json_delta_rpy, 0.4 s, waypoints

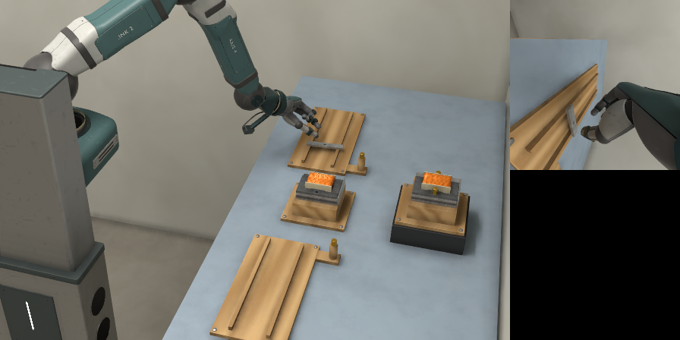R 540 -447 68, 6 -77 -64, 100 8 0, 15, tips 15 25 125, 15 68 126, 6 43 74. Base. Camera -1081 -791 1082, 78 25 -57, 30 -95 0

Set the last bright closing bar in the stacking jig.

{"arm": {"position": {"x": -0.4, "y": -4.8, "z": -41.6}, "rotation": {"roll": -0.3, "pitch": -0.6, "yaw": -0.5}, "thumb": {"thumb_x": 0.1, "thumb_y": -0.3, "thumb_z": 0.1}, "index": {"index_x": -0.3, "index_y": 0.5, "index_z": 0.1}, "middle": {"middle_x": 0.0, "middle_y": 0.0, "middle_z": 0.1}}, "base": {"forward": 0.1, "left": 0.0, "turn_left": 0.0}}
